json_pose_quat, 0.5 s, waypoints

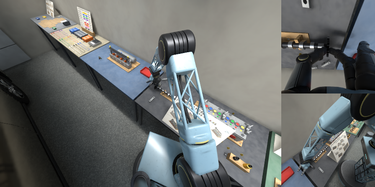R 741 322 85, 24 -9 -97, 35 94 0, 1, tips 0 -15 175, 30 104 173, 0 10 178, -30 106 171. Base. Camera 8 229 939, 54 20 -82, 35 -94 0
{"arm": {"position": [0.741, 0.322, 0.085], "rotation": [0.128, 0.178, 0.975, -0.022], "gripper": 0.001, "thumb": [0.000, -0.015, 0.175], "index": [0.030, 0.104, 0.173], "middle": [0.000, 0.010, 0.178], "ring": [-0.030, 0.106, 0.171]}, "base": [0.000, 0.000, 0.000]}

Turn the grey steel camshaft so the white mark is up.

{"arm": {"position": [0.749, 0.319, 0.087], "rotation": [0.026, 0.179, 0.983, -0.005], "gripper": 0.000, "thumb": [0.000, -0.002, 0.170], "index": [0.030, 0.108, 0.170], "middle": [0.000, -0.009, 0.169], "ring": [-0.030, 0.108, 0.171]}}
